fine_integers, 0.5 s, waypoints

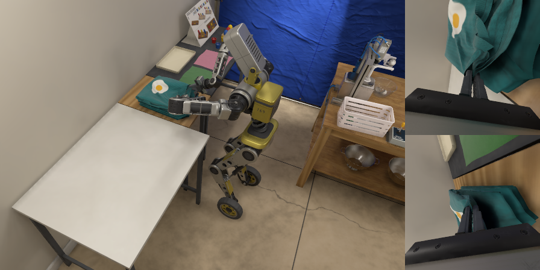R 482 -64 105, 85 1 -53, -53 -8 -85, 5. L 462 155 103, 85 4 -53, -53 -6 -85, 5. Base. Camera -376 1350 1385, 32 -61 -73, -86 -51 4
48184,-6396,10501,-16838,15435,-9214,499,46222,15451,10305,-16665,15390,-8846,547,0,0,0

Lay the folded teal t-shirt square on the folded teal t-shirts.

47623,-6446,8471,-16840,15440,-9216,0,45661,15528,8388,-16685,15377,-8807,697,-8,0,2
